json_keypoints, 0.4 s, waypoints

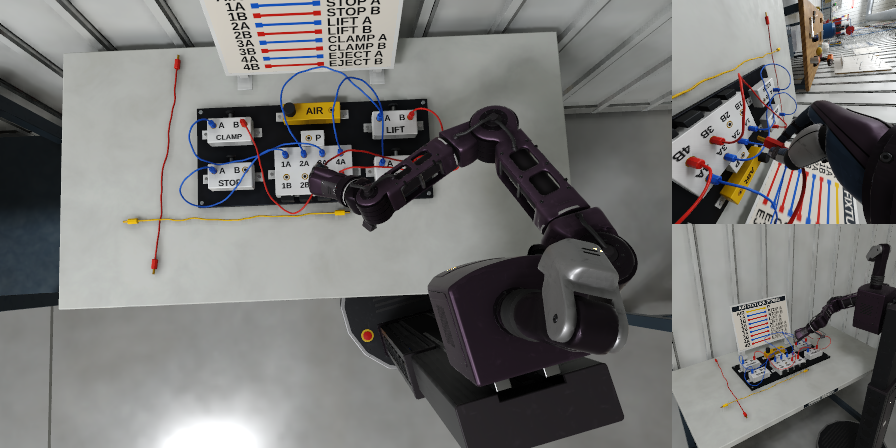R 399 199 1053, 61 -13 -78, 20 98 0, 2, tips 16 29 104, 13 49 105, 6 37 53, -8 36 47, -18 35 43. Base. Camera 168 228 2113, 11 -2 -99, -27 -96 -1
{"arm": {"points": [325.7, 214.4, 1147.4, 396.3, 188.6, 1053.2, 400.7, 210.0, 1053.2], "thumb": [16.2, 28.6, 104.1], "index": [13.3, 49.0, 104.9], "middle": [5.8, 37.3, 52.6], "ring": [-8.4, 35.8, 47.0], "little": [-18.2, 34.7, 42.5]}, "base": [0.0, 0.0, 0.000]}

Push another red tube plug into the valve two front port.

{"arm": {"points": [344.6, 262.5, 1076.6, 430.1, 234.4, 996.7, 434.7, 253.9, 997.2], "thumb": [16.3, 51.7, 94.1], "index": [17.5, 26.7, 93.9], "middle": [5.7, 36.9, 53.0], "ring": [-8.9, 35.3, 46.7], "little": [-17.6, 33.9, 43.1]}}
